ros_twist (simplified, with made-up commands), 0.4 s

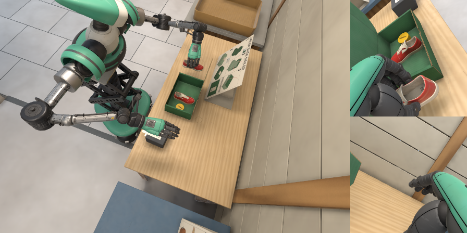R 555 -330 1021, 48 20 -85, 87 0 49, 96, tips 15 -12 123, 21 106 124, 4 106 125, -13 107 122, -28 104 102. L 517 186 928, -1 1 -100, -15 99 1, 27, tips 15 -26 124, 21 -68 125, 4 -67 125, -13 -68 121, -27 -65 110. Base. Camera 635 -632 1840, -7 42 -91, 94 34 8

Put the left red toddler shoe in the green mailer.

right_twist: {linear: {x: 0.000, y: 0.000, z: 0.000}, angular: {x: 0.00, y: 0.00, z: 0.00}}
right_gripper: {position: 0.096}
right_thumb: {thumb_x: 0.000, thumb_y: 0.000, thumb_z: 0.000}
right_index: {index_x: 0.000, index_y: 0.000, index_z: 0.000}
right_middle: {middle_x: 0.000, middle_y: 0.000, middle_z: 0.000}
right_ring: {ring_x: 0.000, ring_y: 0.000, ring_z: 0.000}
right_little: {little_x: 0.000, little_y: 0.000, little_z: 0.000}
left_twist: {linear: {x: 0.038, y: -0.230, z: 0.021}, angular: {x: -0.02, y: -0.01, z: -0.30}}
left_gripper: {position: 0.012}
left_thumb: {thumb_x: 0.000, thumb_y: 0.000, thumb_z: 0.000}
left_index: {index_x: 0.000, index_y: 0.000, index_z: 0.000}
left_middle: {middle_x: 0.000, middle_y: 0.000, middle_z: 0.000}
left_ring: {ring_x: 0.000, ring_y: 0.000, ring_z: 0.000}
left_little: {little_x: 0.000, little_y: 0.000, little_z: 0.000}
cmd_vel: {linear: {x: 0.000, y: 0.000}, angular: {z: 0.000}}
